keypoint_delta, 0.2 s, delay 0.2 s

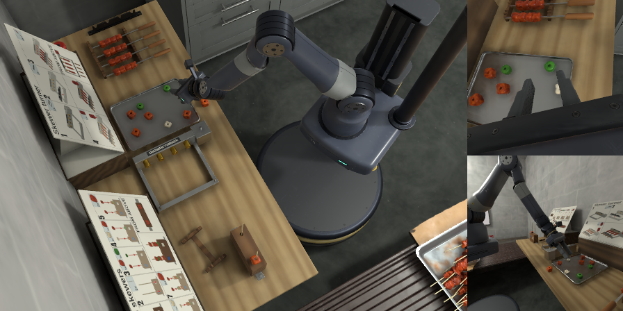R -169 1519 900, -57 70 44, 61 1 79, 37. Base. Camera 1621, 1 92 39, 100 -2 0

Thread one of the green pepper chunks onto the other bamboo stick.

R477543520501501501501500501 B500500500
